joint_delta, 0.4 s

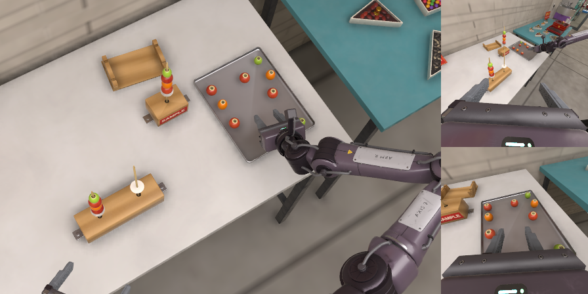R joints 52 97 -85 115 -7 -42 -68, 490 -524 892, 70 -42 -58, -51 -86 -1, 45. L joints 84 65 -57 113 -60 30 -95, 488 101 1174, 21 -81 -55, -95 -29 8, 110. Torso joints 703. Base. Camera 253 191 2405, 17 -35 -92, -78 -62 9

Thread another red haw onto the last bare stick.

R496476519373480579513500 B500500500
